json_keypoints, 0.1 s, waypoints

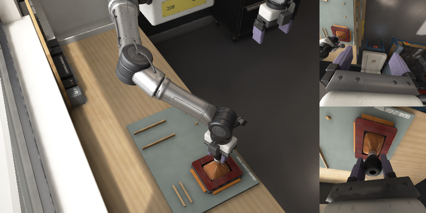R 650 -180 140, 0 0 -100, 92 39 0, 41. L 497 92 444, 0 0 -100, 0 100 0, 94. Camera 1130 -570 1096, -61 24 -75, 44 90 -7
{"right": {"points": [650.2, -179.8, 259.8, 622.2, -192.2, 139.9, 678.4, -168.0, 139.8]}, "left": {"points": [497.0, 92.2, 563.5, 497.0, 149.1, 443.5, 497.0, 35.1, 443.6]}}

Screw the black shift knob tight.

{"right": {"points": [650.4, -179.8, 258.9, 624.7, -178.3, 138.9, 676.0, -181.9, 138.9]}, "left": {"points": [497.0, 92.4, 562.9, 497.1, 149.4, 442.9, 497.1, 35.4, 443.0]}}
